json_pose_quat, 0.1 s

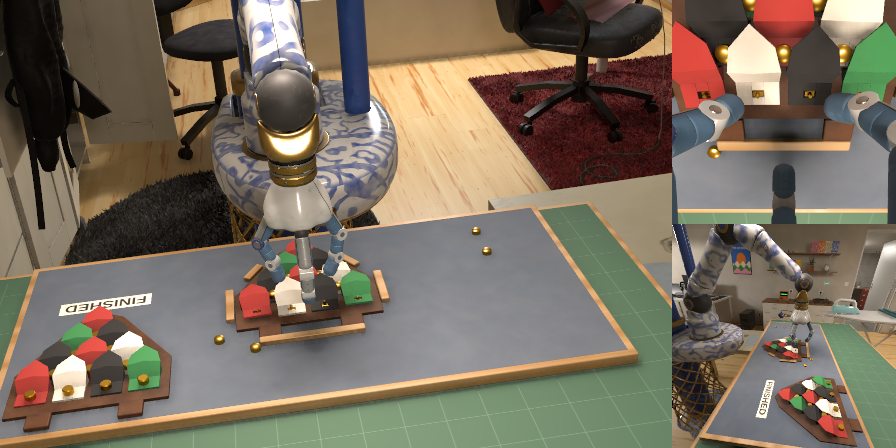R 545 -8 77, 0 0 -100, 50 87 0, 62, tips 0 -39 147, 34 19 147, -34 19 147. Base. Camera 1541 -43 707, -87 7 -49, 12 99 -8
{"arm": {"position": [0.545, -0.008, 0.077], "rotation": [0.001, -0.260, -0.966, 0.000], "gripper": 0.062, "thumb": [0.000, -0.039, 0.147], "index": [0.034, 0.019, 0.147], "middle": [-0.034, 0.019, 0.147]}, "base": [0.000, 0.000, 0.000]}

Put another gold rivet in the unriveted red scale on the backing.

{"arm": {"position": [0.546, -0.016, 0.073], "rotation": [-0.006, -0.260, -0.966, -0.003], "gripper": 0.050, "thumb": [0.000, -0.034, 0.147], "index": [0.029, 0.017, 0.146], "middle": [-0.029, 0.017, 0.146]}}
